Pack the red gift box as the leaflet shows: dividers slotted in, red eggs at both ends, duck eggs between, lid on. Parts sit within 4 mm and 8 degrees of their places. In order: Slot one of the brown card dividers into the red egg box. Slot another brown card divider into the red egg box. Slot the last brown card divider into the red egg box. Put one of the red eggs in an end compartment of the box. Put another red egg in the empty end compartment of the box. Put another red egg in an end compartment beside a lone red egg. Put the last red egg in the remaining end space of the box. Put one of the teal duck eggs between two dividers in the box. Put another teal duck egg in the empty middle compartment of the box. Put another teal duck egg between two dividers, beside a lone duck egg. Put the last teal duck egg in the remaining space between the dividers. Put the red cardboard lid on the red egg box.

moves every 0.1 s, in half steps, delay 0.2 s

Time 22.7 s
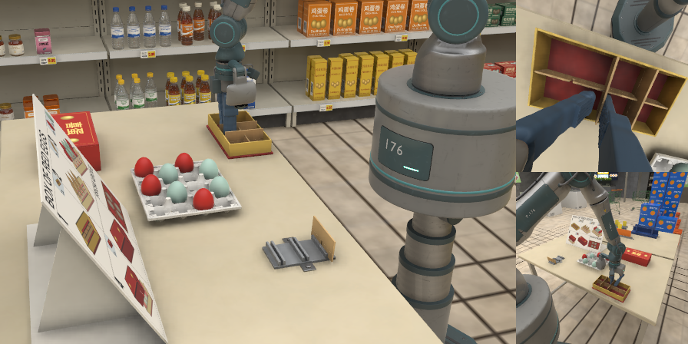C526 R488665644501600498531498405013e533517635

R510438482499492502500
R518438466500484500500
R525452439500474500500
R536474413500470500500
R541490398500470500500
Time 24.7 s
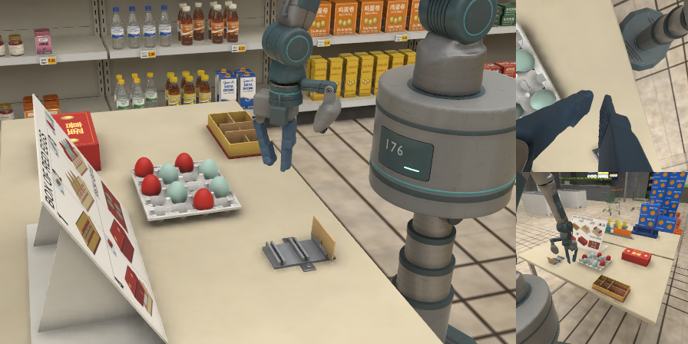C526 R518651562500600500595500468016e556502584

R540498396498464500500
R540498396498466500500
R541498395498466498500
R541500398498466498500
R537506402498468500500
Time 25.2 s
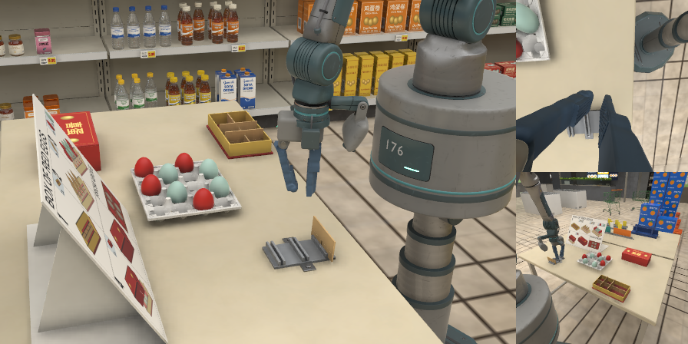C526 R529651535499600501600501499016e564504569

R534514413500470500500
R522520441498474500500
R512520474498480500500
R504512495
R499502502498496499500
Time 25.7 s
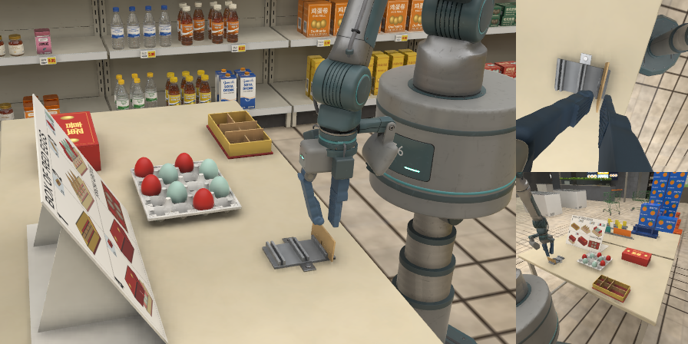C526 R538654512500600501597500526016e569511556

hold
hold
hold
hold
R501498504
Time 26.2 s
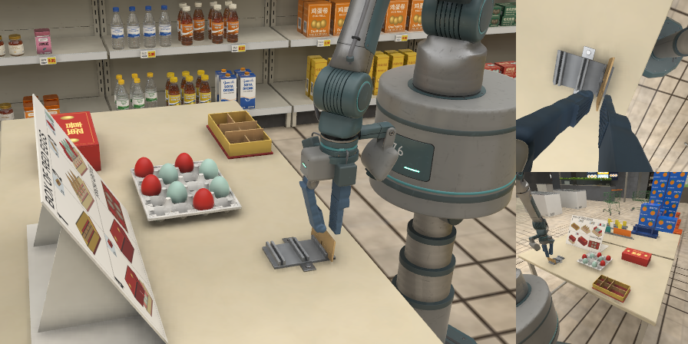C526 R538656511500600500595500531016e569512555

hold
R499498504
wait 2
R501496503
R501506503
R502524501
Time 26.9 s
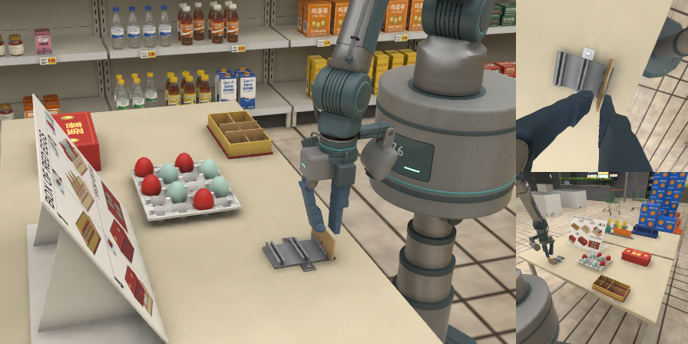C526 R537656511500600500595500531016e569512555

R500538500
R496538499
R494526500
hold
hold
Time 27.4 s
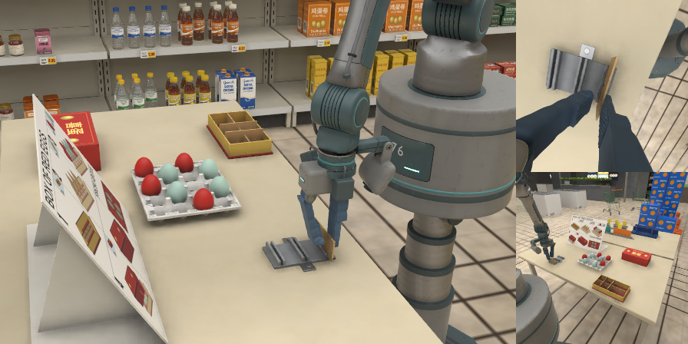C526 R537663511500600500595500531016e567517552

hold
R501498503500500500484
hold
hold
hold
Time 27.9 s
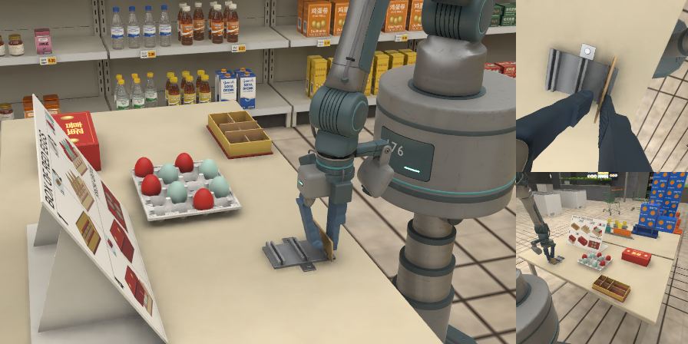C526 R537664511500600500595500531015e566518552

hold
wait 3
R499474502
R498450506500502500500
R491428527500508500500
R482426555500516500500
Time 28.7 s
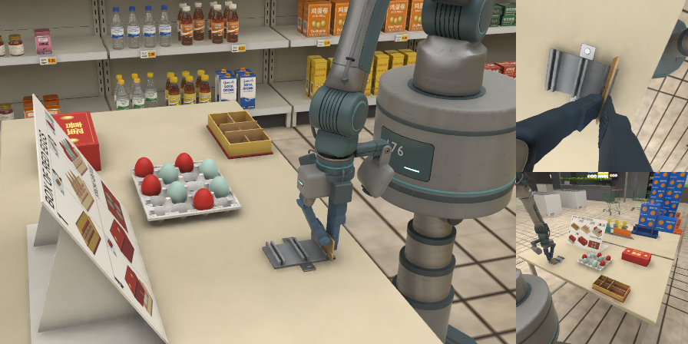C526 R537663511500600500595500531002e566517552

R471440583500526500500
R464464604500532500500
R460484612502532500500
R459494613502532500500
R457498615502532500500
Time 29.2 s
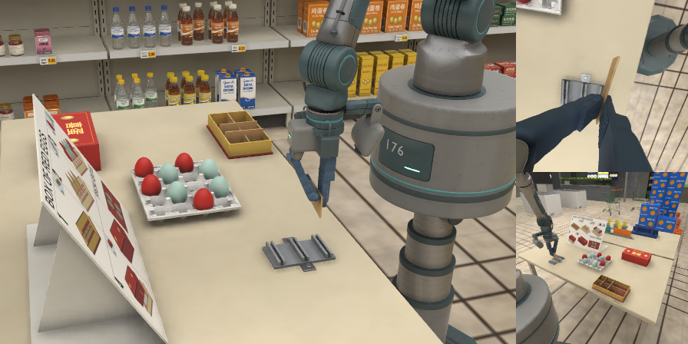C526 R531648526500600499599500514002e567504566

R458498615502534500500
R459498615502534500500
R459498614502534502500
R460498615502534502500
R460498614502534502500
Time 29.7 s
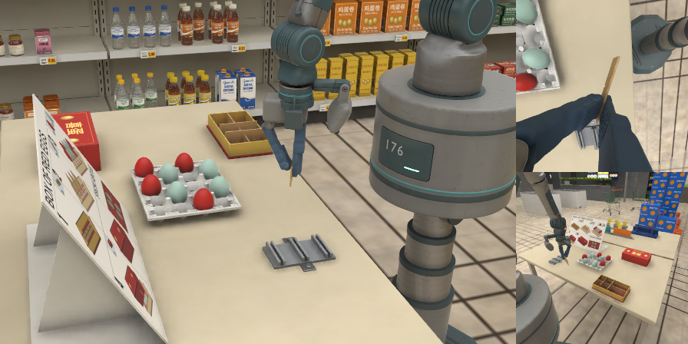C526 R521648555500600499599499485002e560500582

R458498613501532502500
R458498612501532502500
R459498613502534499500
R459498614502534499500
R457498613503534501500
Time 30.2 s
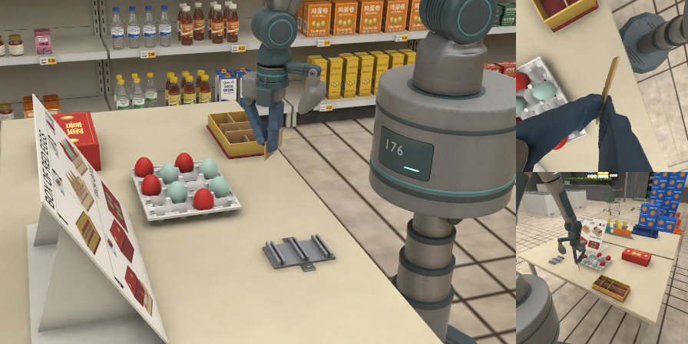C526 R510647583500600499590500457002e553499598

R460498613503534501500
R460498612503534500500
R458498614501534502500
R460498613501534501500
R460498614501534501500
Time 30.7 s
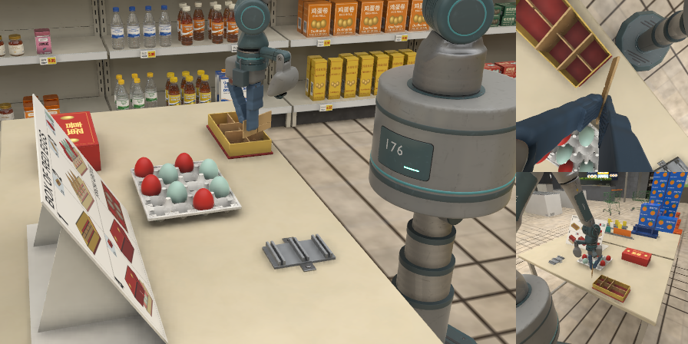C526 R500647612500600499574499432002e548501615

R459498612503534500500
R458500611503534500500
R460508608502532501500
R463516599502532501500
R476524569502528501500
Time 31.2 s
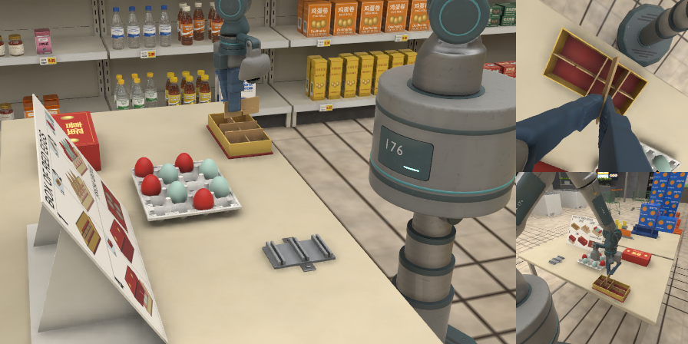C526 R489648641501600499550499413002e543505631

R487526536504520502500
R498518510504510501500
hold
hold
hold
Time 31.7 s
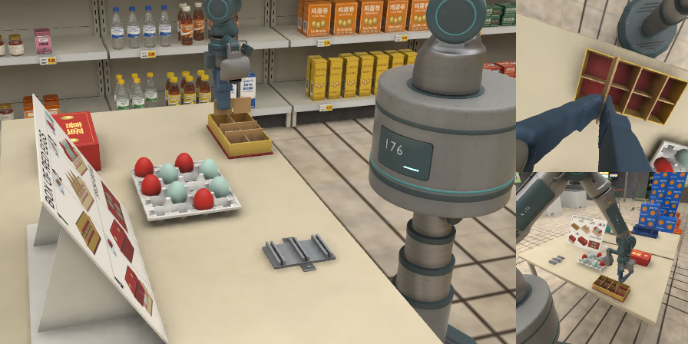C526 R483653656500600500531500405002e538512640

hold
hold
R503498499
R503498497
hold
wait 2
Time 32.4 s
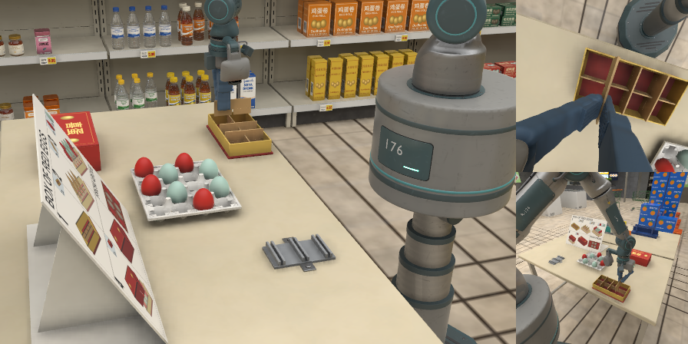C526 R484654656500600500531500405002e538512639

R504498501
R504504499
R503508499498500499500
R503510499
R502510501
R504510501
R503510499497502501500
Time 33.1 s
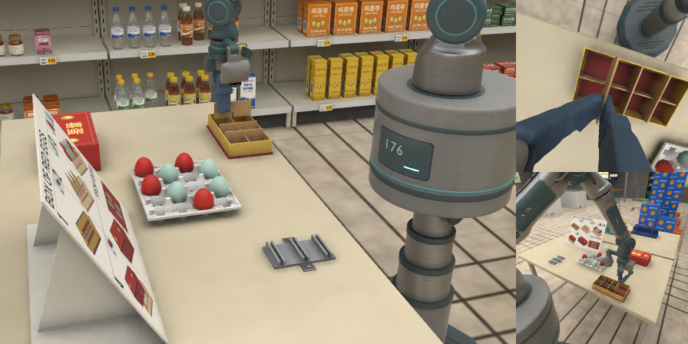C526 R484655656501600499531499405002e537513640

R503508499
R502508501
R502508501
R502510501
R503510499
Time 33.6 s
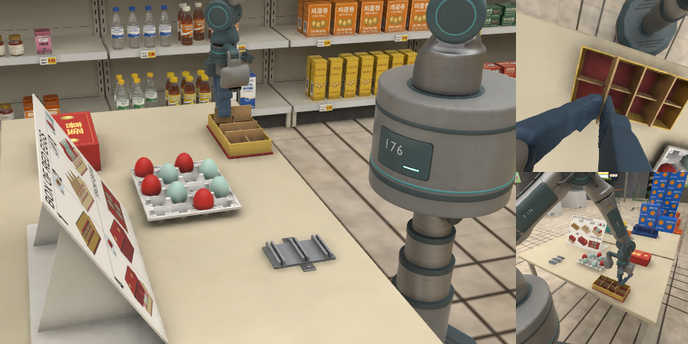C526 R484658656500600498530498405002e536515641

R504510499
R503510499
R502508501
R502508501
R503510499
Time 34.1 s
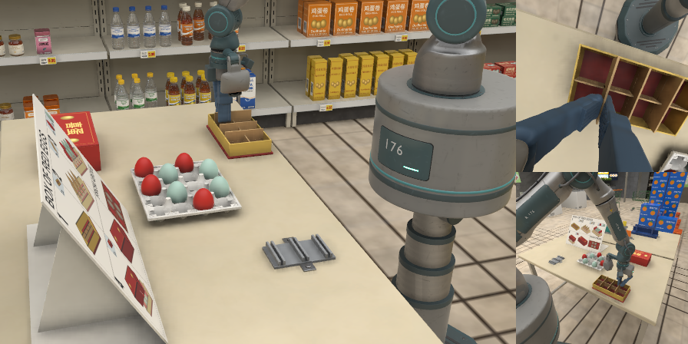C526 R484662656500600498530498405002e534518641

R503510499500500500510
R503506499500500500507
hold
hold
hold
